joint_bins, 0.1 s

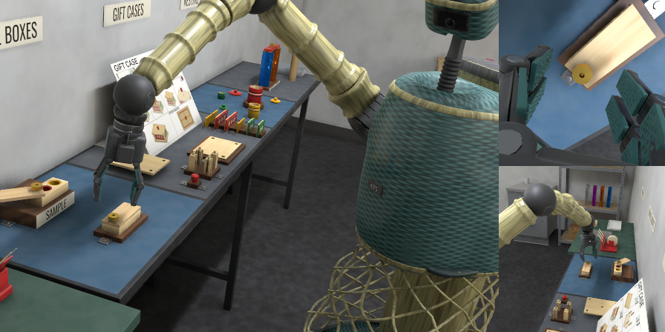R joints 132 12 33 84 139 55 139, 868 -72 901, 13 1 -99, -97 20 -12, 67. Torso joints 469. Base. Camera 1142 1048 1485, -43 -81 -39, -90 42 14

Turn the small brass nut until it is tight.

137 130 123 141 116 109 131 183 128 128 128 128
